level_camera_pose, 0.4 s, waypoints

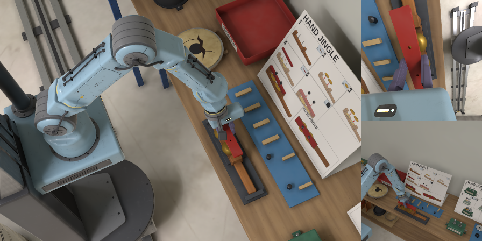R -12 1372 642, 15 93 -32, -92 1 -39, 29. Camera 1454, -9 89 45, 99 10 0
R497843410515593468408501461029

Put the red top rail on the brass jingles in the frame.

R496846410514593467408500460019
